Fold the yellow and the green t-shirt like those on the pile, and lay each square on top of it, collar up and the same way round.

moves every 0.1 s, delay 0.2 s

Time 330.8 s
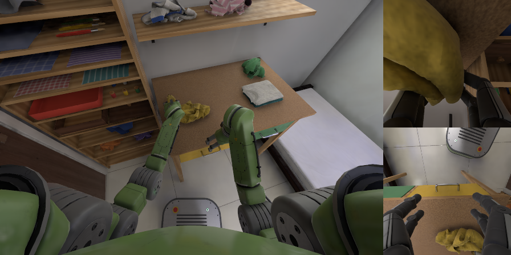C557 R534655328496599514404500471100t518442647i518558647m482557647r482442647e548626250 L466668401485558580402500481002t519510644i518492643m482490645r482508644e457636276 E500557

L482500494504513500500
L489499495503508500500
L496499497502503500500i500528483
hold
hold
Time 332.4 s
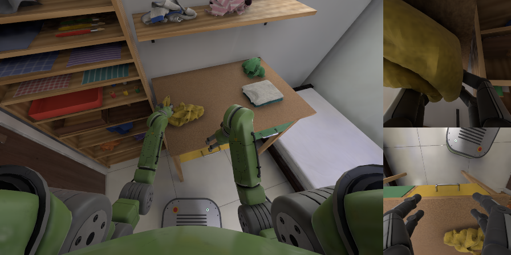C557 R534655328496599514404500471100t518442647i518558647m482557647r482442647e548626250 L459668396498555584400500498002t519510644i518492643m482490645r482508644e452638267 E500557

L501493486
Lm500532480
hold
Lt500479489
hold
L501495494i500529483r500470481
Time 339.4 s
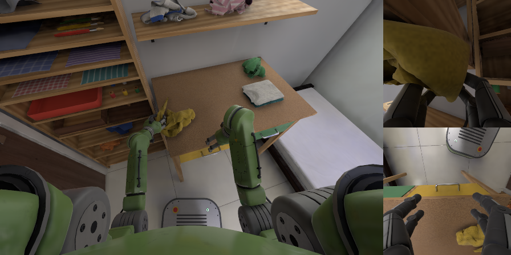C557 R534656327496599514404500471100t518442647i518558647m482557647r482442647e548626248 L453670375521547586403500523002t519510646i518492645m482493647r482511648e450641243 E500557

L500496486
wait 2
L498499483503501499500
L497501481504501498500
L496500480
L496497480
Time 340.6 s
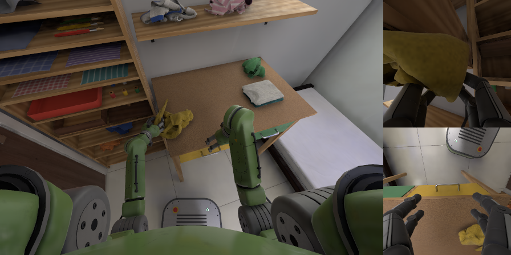C557 R534656327496599514404500471100t518442647i518558647m482557647r482442647e548626248 L451671371521545587403500524002t519510646i518492645m482493647r482511648e451641238 E500557

L496496480
L495496480
L496497480
L496497479i500534479
L496497480
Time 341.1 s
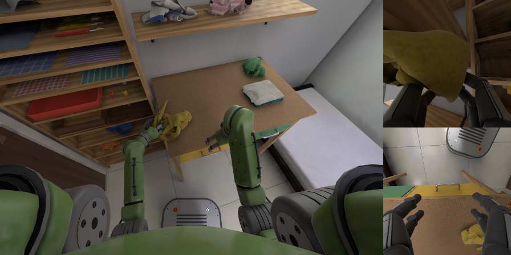C557 R534656327496599514404500471100t518442647i518558647m482557647r482442647e548626248 L449671367521545587403500524002t519510646i518492645m482493647r482511648e452641236 E500557

L497497483
L498497485
hold
hold
hold
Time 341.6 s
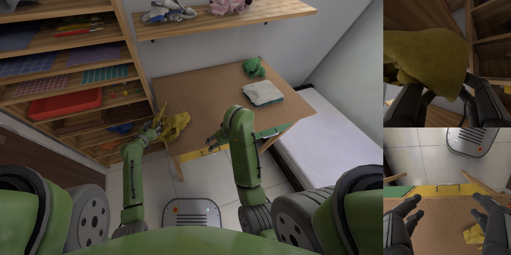C557 R534656327496599514404500471100t518442647i518558647m482557647r482442647e548626248 L448671365521545587403499524002t519510646i518492645m482493647r482511648e452641234 E500557

hold
L498496484
L496496481
L495497480
L495497480
L496497480
L496496480
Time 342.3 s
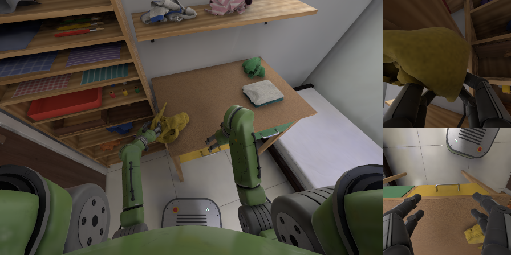C557 R534656327496599514404500471100t518442647i518558647m482557647r482442647e548626248 L446671363521545587403500524002t519510646i518492645m482493647r482511648e453641233 E500557

L495496480
L495497480
L495497480
L495497480
L495496480
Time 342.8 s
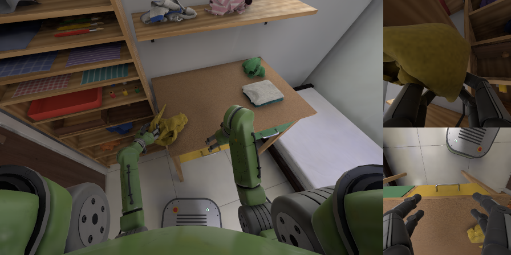C557 R534656327496599514404500471100t518442647i518558647m482557647r482442647e548626248 L445671359521545587403499524002t519510646i518492645m482493647r482511648e454640230 E500557

L495496480
L495497480
L496497481
L497497483
hold
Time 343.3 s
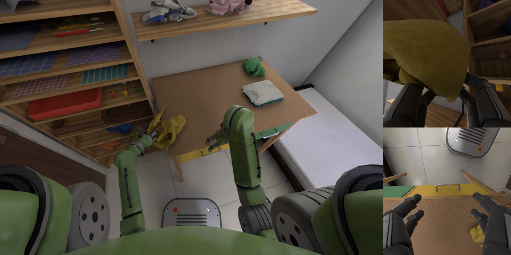C557 R534656327496599514404500471100t518442647i518558647m482557647r482442647e548626248 L443671356521545587403499524002t519510646i518492645m482492647r482510648e456640228 E500557

hold
hold
hold
hold
hold
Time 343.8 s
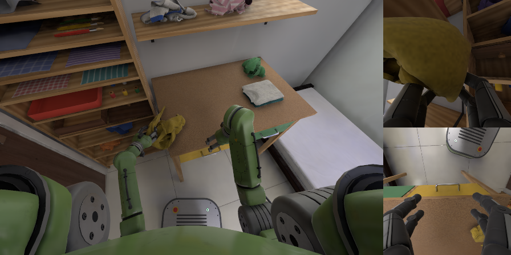C557 R534656327496599514404500471100t518442647i518558647m482557647r482442647e548626248 L443671356521545587403499524002t519510646i518492645m482492647r482510648e456640228 E500557

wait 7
L496497485
L494497483
L493497481
L493496481
L493496482
L492497482
L492497482
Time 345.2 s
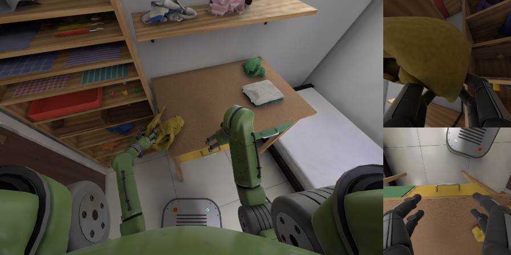C557 R534656327496599514404500471100t518442647i518558647m482557647r482442647e548626248 L441671354521545587403499524002t519510646i518492645m482492647r482510648e458640227 E500557

L492497482
L492497482r500463474
L492496482
L492496482502501499500
L492496482
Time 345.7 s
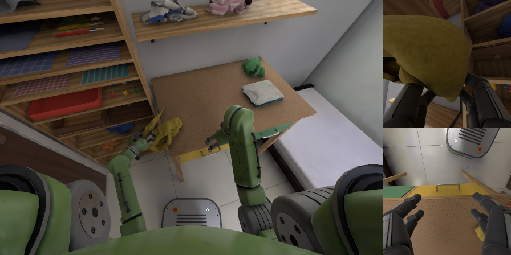C557 R534656327496599514404500471100t518442647i518558647m482557647r482442647e548626248 L438671351521545587403499524002t519510646i518492645m482492647r482510648e459640227 E500557

L492496483502501499500
L492497483502502499500
hold
L495496486
L496496487
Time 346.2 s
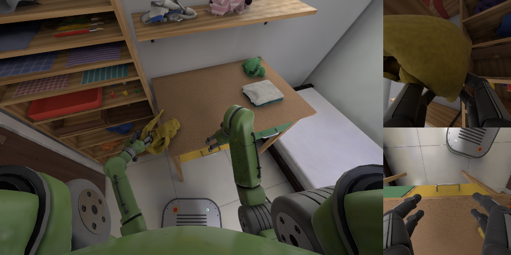C557 R534656327496599514404500471100t518442647i518558647m482557647r482442647e548626248 L435671349524545586404499527002t519510646i518492645m482492647r482510648e461640228 E500557

hold
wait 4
L494496485
L492496483501501498500
L491497483501502498500
L491496483502502499500
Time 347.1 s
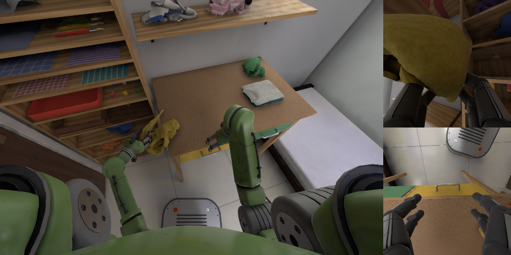C557 R534656327496599514404500471100t518442647i518558647m482557647r482442647e548626248 L434671348525545586404499528002t519510646i518492645m482492647r482510648e461640228 E500557

L491496483
L491496483502501499500e506503503
L491496483502502498500e505504504
L490496483502502498500e505502504
L490496483e505500504
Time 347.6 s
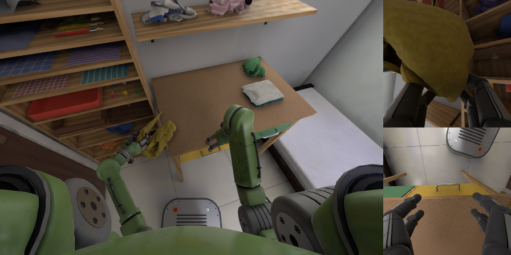C557 R534655327496599514404500471100t518442647i518558647m482557647r482442647e547625248 L432671345528545585405500531002t519510646i518492645m482492647r482510648e462640230 E500557

L490496483502501499500e504500504
L490496483502502499500e504500505
L490496483e503500505
L490496484502501499500e503501505
L490496484502501499500
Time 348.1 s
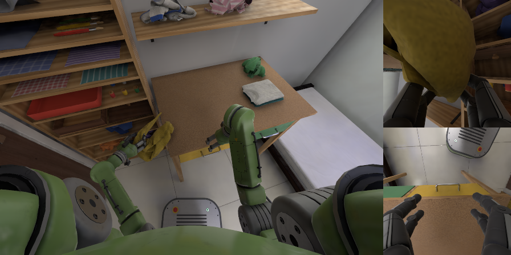C557 R533655327496599514404500471100t518442647i518558647m482557647r482442647e547625248 L429671343530545584406499534002t519510646i518492646m482492647r482510648e462640232 E500557

L492496485
hold
hold
hold
hold
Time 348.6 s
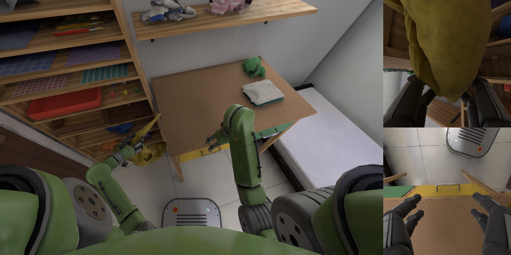C557 R533655327496599514404500471100t518442647i518558647m482557647r482442647e547625248 L428671342531545584406499535002t519510646i518492646m482492647r482510648e462641233 E500557

hold
hold
hold
hold
L492496486501501499500
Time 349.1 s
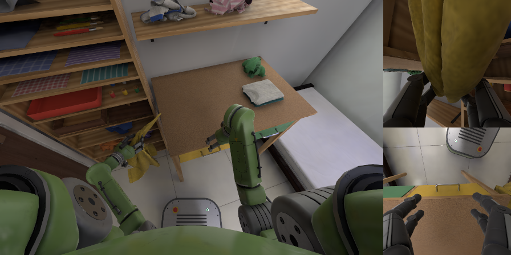C557 R533655327496599514404500471100t518442647i518558647m482557647r482442647e547625248 L428671342531545584406499535002t519510646i518492646m482492647r482510648e462641233 E500557

L490496484
L489495484502501498500
L489495484502501498500
L489495484502502499500
L489495483
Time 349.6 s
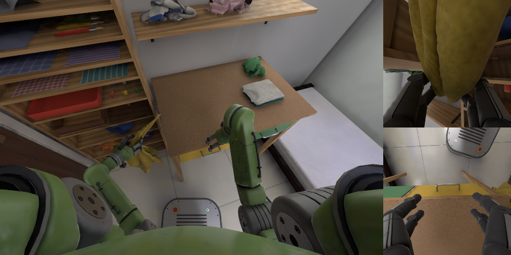C557 R533655327496599514404500471100t518442647i518558647m482557647r482442647e547625248 L426671340533545583407500537002t519510646i518492646m482492647r482510648e462641235 E500557

L488496483502501499500
L488495482502501499500i500534478
L488495483502501498500
L490496485502502498500
L494501495m500534477r500464476
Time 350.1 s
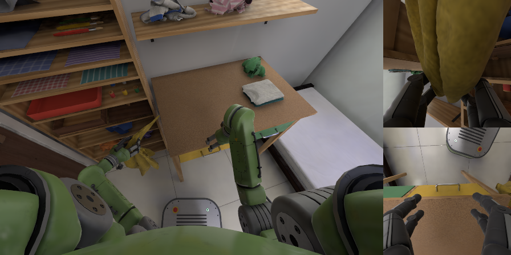C557 R534655328496599514404500471100t518442647i518558647m482557647r482442647e548625249 L423670337535545582408499539002t519509646i518492646m482492646r482509647e462641238 E500557

L495502499
L495501498500502500500
L495500496
hold
hold
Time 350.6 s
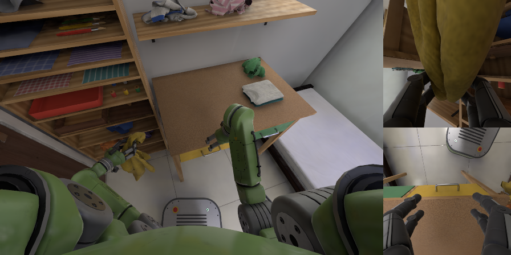C557 R534655329496599514404500471100t518442647i518558647m482557647r482442647e548625251 L420670334538543582409499542002t519509646i518491646m482492646r482509647e461642242 E500557

L500499498
L500500499499500500500
hold
hold
hold
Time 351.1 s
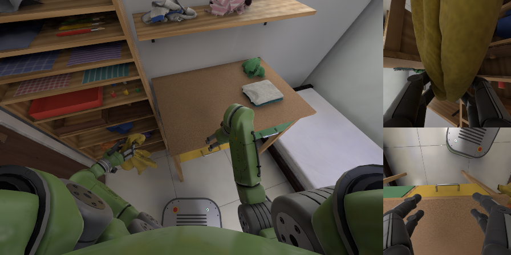C557 R534655329496599514404500471100t518442647i518558647m482557647r482442647e548625252 L419670334538544582409500542002t519509646i518491646m482492646r482509647e461642242 E500557

hold
hold
hold
hold
hold
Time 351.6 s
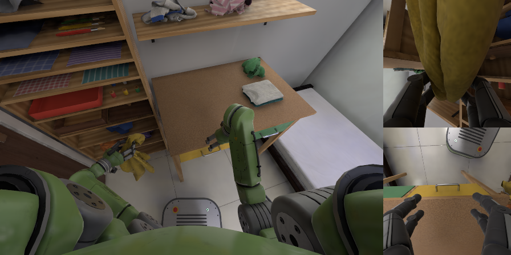C557 R534655329496599514404500471100t518442647i518558647m482557647r482442647e548625252 L419670334538544582409500542002t519509646i518491646m482492646r482509647e461642242 E500557

hold
hold
hold
hold
hold
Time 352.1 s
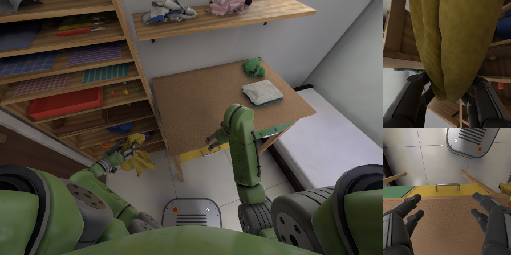C557 R534655329496599514404500471100t518442647i518558647m482557647r482442647e548625251 L419670334538544582409500542002t519509646i518491646m482492646r482509647e461642242 E500557

hold
hold
hold
hold
hold
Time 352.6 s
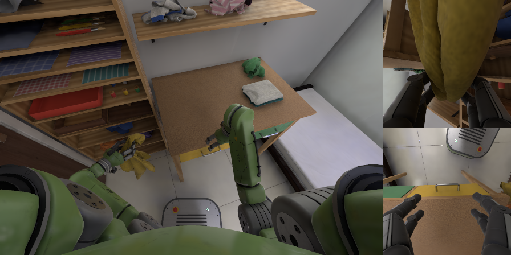C557 R534655329496599514404500471100t518442647i518558647m482557647r482442647e548625251 L419670334538544582409500542002t519509646i518491646m482492646r482509647e461642242 E500557

hold
hold
hold
hold
hold
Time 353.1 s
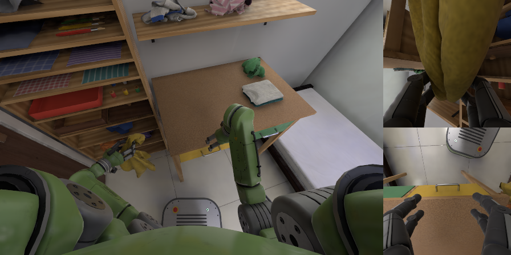C557 R534655329496599514404500471100t518442647i518558647m482557647r482442647e548625251 L419670334538544582409500542002t519509646i518491646m482492646r482509647e461642242 E500557

hold
hold
hold
hold
hold
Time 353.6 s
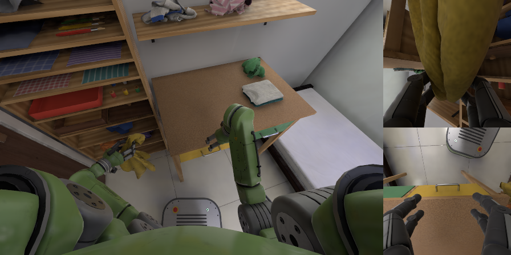C557 R534655329496599514404500471100t518442647i518558647m482557647r482442647e548625251 L419670334538544582409500542002t519509646i518491646m482492646r482509647e461642242 E500557

hold
hold
hold
hold
hold
hold
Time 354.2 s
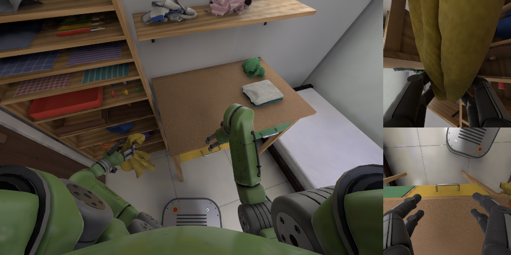C557 R534655329496599514404500471100t518442647i518558647m482557647r482442647e548625251 L419670334538544582409500542002t519509646i518491646m482492646r482509647e461642242 E500557

hold
hold
hold
hold
hold
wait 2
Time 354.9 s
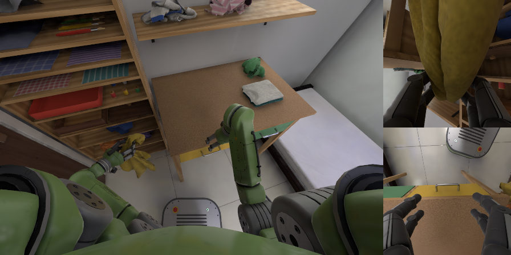C557 R534655329496599514404500471100t518442647i518558647m482557647r482442647e548625251 L419670334538544582409500542002t519509646i518491646m482492646r482509647e461642242 E500557

hold
L501483501501501499500
L501467504502502499500
L500459505502502499500
L501460505502502499500
L501460505503502499500t500476486
L502462506503502498500
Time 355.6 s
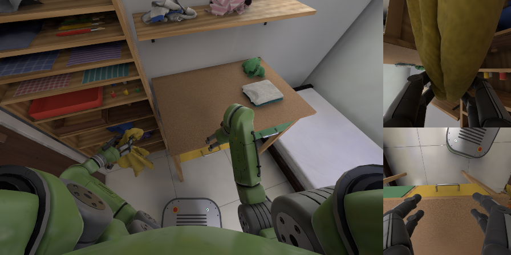C557 R534655329496599514404500471100t518442647i518558647m482557647r482442647e548625251 L419653337541541582410500544002t519509646i518491646m482492646r482509647e458640244 E500557

L502462506
L502462507502502499500
L502462507503502499500
L503462507503502498500
L503462507503502498500
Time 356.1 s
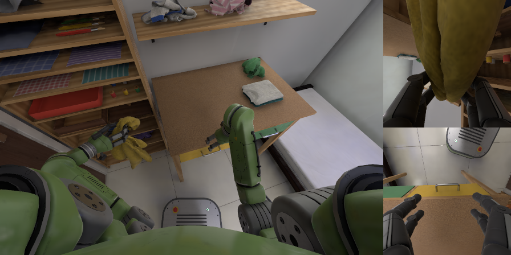C557 R534655329496599514404500471100t518442647i518558647m482557647r482442647e548625251 L420635340543537582412500547002t519509645i518491646m482492646r482509647e452638247 E500557

L503462508
L503463508502502499500
L504463508503502499500
L504464508503502499500
L504464508503502499500
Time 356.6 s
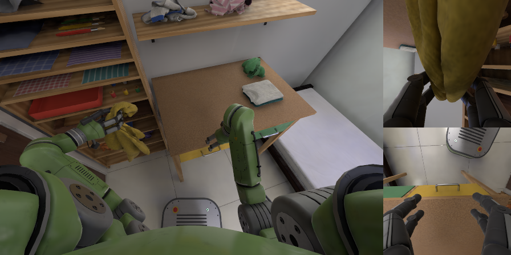C557 R534655329496599514404500471100t518442647i518558647m482557647r482442647e548625251 L422615345547533582413500549002t519509645i518491646m482492646r482509647e445634253 E500557

L505464508503501498500
L506463508503501498500
L507462509503501498500
L509461510503501498500
L511460511503501498500
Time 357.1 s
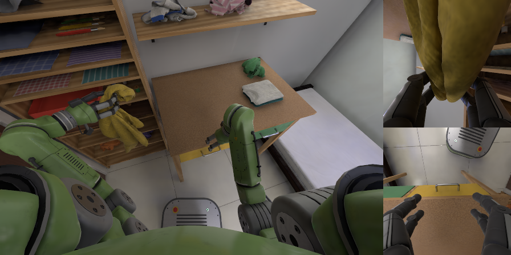C557 R534655329496599514404500471100t518442647i518558647m482557647r482442647e548625251 L425596350550527582414500552002t519509645i518491646m482492646r482509647e437629260 E500557

L512460511503501498500
L514460511503501499500
L516462512504501498500
L517464512504501498500
L518468512503501498500
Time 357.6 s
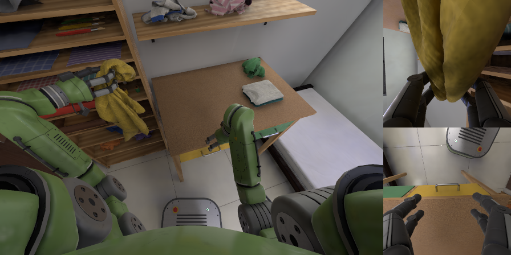C557 R534655329496599514404500471100t518442647i518558647m482557647r482442647e548625251 L432576356552522582416500554002t519509645i518491646m482491646r482509647e431622269 E500557

L519471512503501498500
L519476512503501498500
L520481511503501499500
L522485511503501499500
L524487512
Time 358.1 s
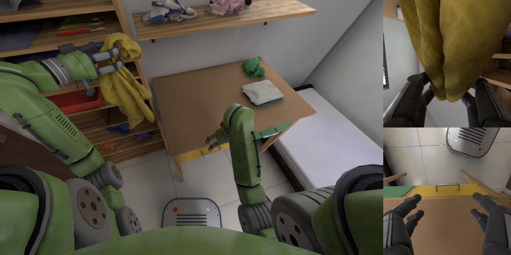C557 R534655329496599514404500471100t518442647i518558647m482557647r482442647e548625251 L441562364555516582417500555002t519509645i518491646m482491646r482509647e430617278 E500557

L526488512501501499500
L528488512501501499500
L530490512
L533490512502501499500
L535491512
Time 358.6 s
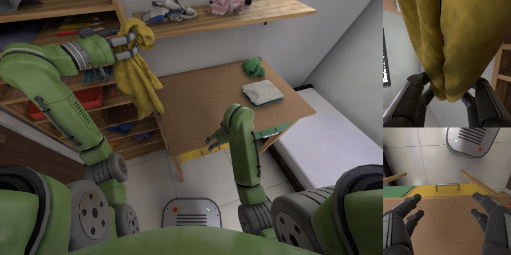C557 R534655329496599514404501471100t518442647i518558647m482557647r482442647e548625251 L457555372556514581418500557002t519509645i518491646m482491646r482509646e435614284 E500557

L536492513
L538493513501501500500
L540494513501501499500
L541496513501501499500
L543497513501501499500
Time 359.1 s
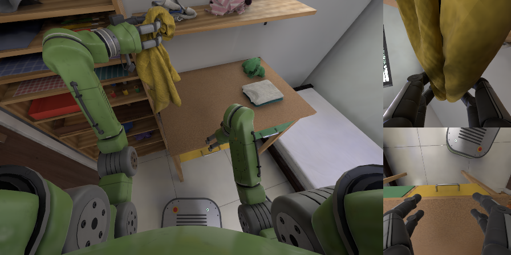C557 R534655329496599514404501471100t518442647i518558647m482557647r482442647e548625251 L475552379558512581419500558002t519509645i518491646m482491646r482509646e444612291 E500557

L541498512501501499500
L526498506
L509499501501500500500
hold
hold
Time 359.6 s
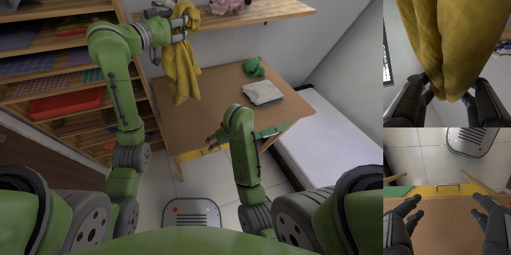C557 R534655329496599514404500471100t518442647i518558647m482557647r482442647e547625251 L490551384559510580419500559002t519509645i518491646m482491646r482509646e451611294 E500557

hold
hold
L501499499
hold
hold
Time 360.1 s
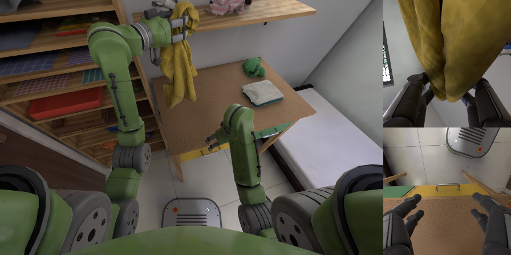C557 R534655329496599514404500471100t518442647i518558647m482557647r482442647e548625251 L490551384559510580419500559002t519509645i518491646m482491646r482509646e452611294 E500557

hold
B500498501
B500491505
B499481512
B499470519
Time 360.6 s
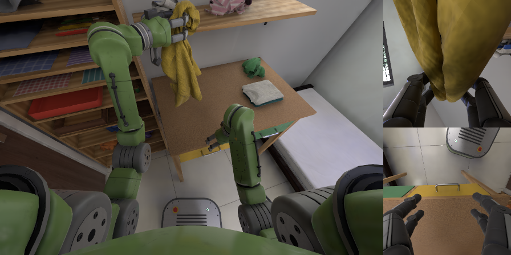C557 R534655329496599514404501471100t518442647i518558647m482557647r482442647e549625251 L491551384559510580419500559002t519509645i518491646m482491646r482509646e453611294 E500557

B499460524
B500451528
B500445533
B500440536
B500437538
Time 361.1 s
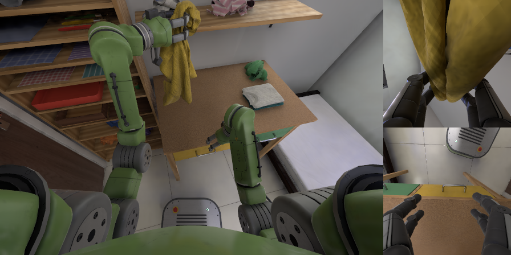C557 R534655329496599514404500471100t518442647i518558647m482557647r482442647e548625251 L491551384559510580419500559002t519509645i518491646m482491646r482509646e452611295 E500557

B500437538
B500438538
B500441536
B500446533
B499453528
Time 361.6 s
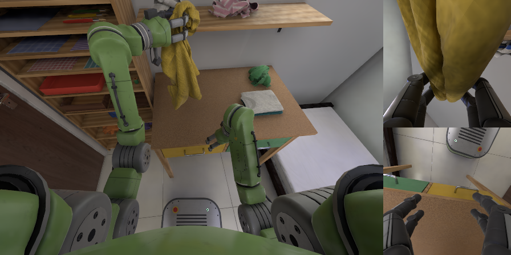C557 R533655329496599514404500471100t518442647i518558647m482557647r482442647e547625251 L490551384559510580419500559002t519509645i518491646m482491646r482509647e451611294 E500557

B499461523
B499471518
B500482512
B500492505
hold
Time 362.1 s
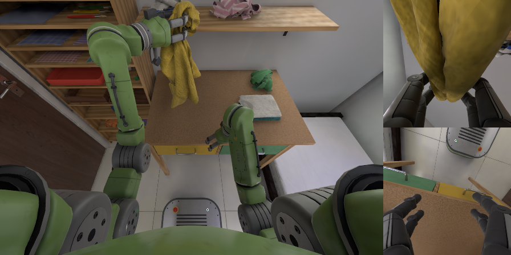C557 R533655329496599514404500471100t518442647i518558647m482557647r482442647e546625251 L490551384559510580419500559002t519509645i518492645m482491646r482509647e450611294 E500557

hold
hold
hold
hold
hold
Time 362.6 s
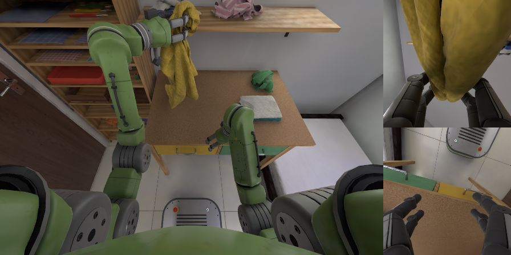C557 R534655329496599514404501471100t518442647i518558647m482557647r482442647e548625251 L490551384559510580419500559002t519509645i518492645m482491646r482509647e452611294 E500557

hold
hold
hold
hold
hold
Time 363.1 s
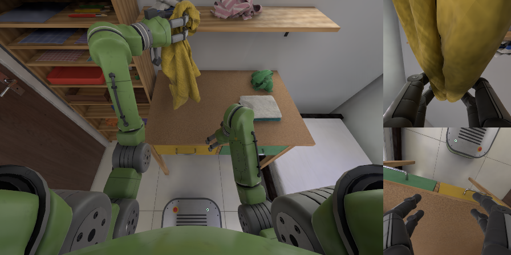C557 R534655329496599514404500471100t518442647i518558647m482557647r482442647e548625251 L490551384559510580419500559002t519509645i518492645m482491646r482509647e452611294 E500557

hold
E500497
E500480
E500455
E500435
